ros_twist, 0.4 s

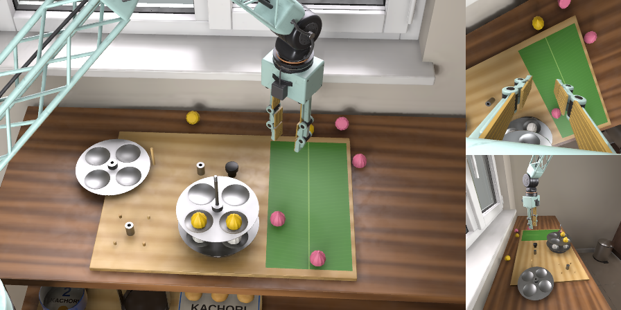R 616 -648 148, -2 1 -100, -53 -85 0, 54. Base. Camera -663 -647 1509, 66 7 -75, 8 -100 -2

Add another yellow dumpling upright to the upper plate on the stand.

twist: {linear: {x: 0.182, y: -0.067, z: -0.061}, angular: {x: 0.01, y: -0.01, z: 0.71}}
gripper: {position: 0.054}
cmd_vel: {linear: {x: 0.000, y: 0.000}, angular: {z: 0.000}}
